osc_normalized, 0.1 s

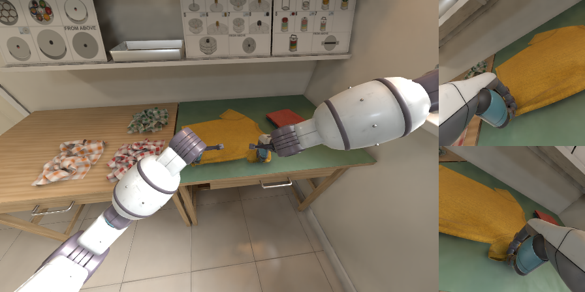R 633 -268 800, 0 1 -100, 97 -26 0, 0, tips 23 53 150, 31 69 154, 6 65 152. L 660 29 799, 1 -1 -100, -99 -16 -1, 0, tips 22 -58 148, 31 -68 153, 6 -66 152. Base. Head -9 46. Camera 233 -12 1323, 69 -10 -72, -15 -99 0

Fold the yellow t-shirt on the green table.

[0.000, 0.000, 0.000, 0.000, 0.000, 0.000, 1.00, 0.000, 0.000, 0.000, 0.000, 0.000, 0.000, 0.000, 0.000, 0.000, 0.001, 0.003, 0.001, 0.000, 0.000, 0.000, 1.00, 0.000, 0.000, 0.000, -0.003, 0.007, 0.001, 0.000, 0.000, 0.000, 0.000, 0.000, 0.000, 0.000, 0.000]
